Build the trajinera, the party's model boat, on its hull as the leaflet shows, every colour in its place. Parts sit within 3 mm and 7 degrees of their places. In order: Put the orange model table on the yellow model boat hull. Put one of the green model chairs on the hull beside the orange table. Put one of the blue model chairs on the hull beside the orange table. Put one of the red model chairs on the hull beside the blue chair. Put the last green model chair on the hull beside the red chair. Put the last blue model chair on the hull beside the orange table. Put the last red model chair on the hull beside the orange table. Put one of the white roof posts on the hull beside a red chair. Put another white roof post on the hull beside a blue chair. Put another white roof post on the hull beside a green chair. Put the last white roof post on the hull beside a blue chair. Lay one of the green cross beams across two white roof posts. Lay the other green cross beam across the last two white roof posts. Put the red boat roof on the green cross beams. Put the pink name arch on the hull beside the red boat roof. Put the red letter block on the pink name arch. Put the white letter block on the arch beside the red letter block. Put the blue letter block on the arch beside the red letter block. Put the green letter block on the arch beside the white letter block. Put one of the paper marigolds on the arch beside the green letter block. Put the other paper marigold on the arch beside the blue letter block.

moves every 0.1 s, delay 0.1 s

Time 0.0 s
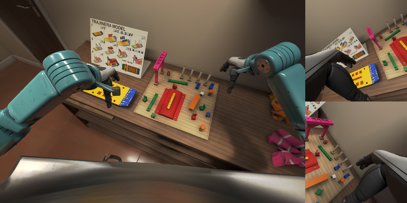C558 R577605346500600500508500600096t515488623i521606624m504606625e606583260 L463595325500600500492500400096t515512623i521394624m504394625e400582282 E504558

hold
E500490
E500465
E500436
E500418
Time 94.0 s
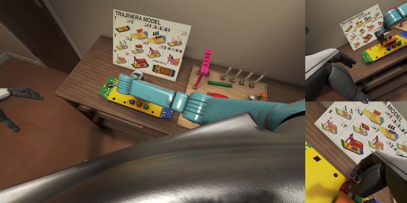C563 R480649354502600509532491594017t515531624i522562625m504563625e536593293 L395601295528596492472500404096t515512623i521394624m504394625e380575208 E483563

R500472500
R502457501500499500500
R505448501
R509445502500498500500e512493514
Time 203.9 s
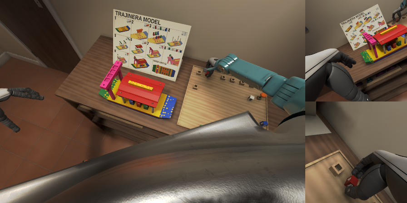C563 R583659381501600503513497599032t515523625i521570625m504572625e599578294 L395601295528596492472500404096t515512623i521394624m504394625e380575208 E483563

hold
hold
Rt500505500i500496500m500495500
hold
Ri500496500m500495500
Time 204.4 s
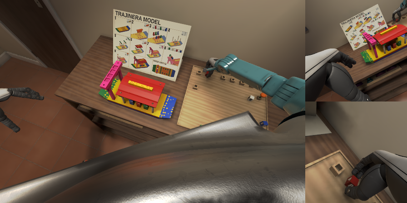C563 R583659382501600503513497599032t515523624i521570625m504570625e599578294 L395601295528596492472500404096t515512623i521394624m504394625e380575208 E483563

Rt500504500i500496500m500495500
Rt500504500i500496500m500495500
Rt500504500i500496500m500495500
Rt500504500i500496500m500495500
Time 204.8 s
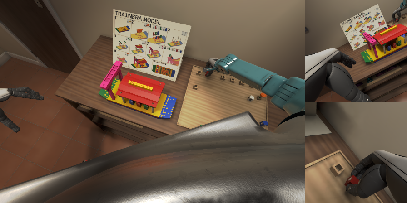C563 R583659382501600503513497599020t515529624i521565625m504563625e599578294 L395601295528596492472500404096t515512623i521394624m504394625e380575208 E483563

Rt500499500i500495500m501500500
Rt500503499i500499499m500499499
Rt500509497i500497498m500498498
Rt501515496i500495498m500496498
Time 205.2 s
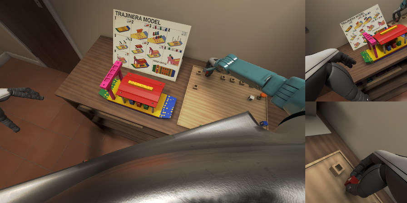C563 R583659382501600503513497599018t515529625i521562626m504562625e599578294 L395601295528596492472500404096t515512623i521394624m504394625e380575208 E483563

Ri500493498
R495493499500499500500m500495498
R487481497500496500500t501511497i499492498
R474475493500492500500
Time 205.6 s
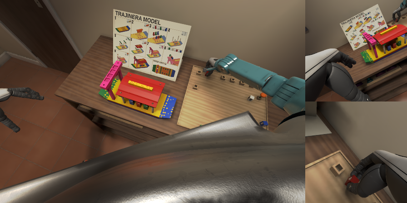C563 R582658381500600503513497599015t516532624i522563625m504562625e600578294 L395601295528596492472500404096t515512623i521394624m504394625e380575208 E483563

R459476489500488500500
R449480486500486500500
R447481486500485500500e500497504
R446482486500484501500
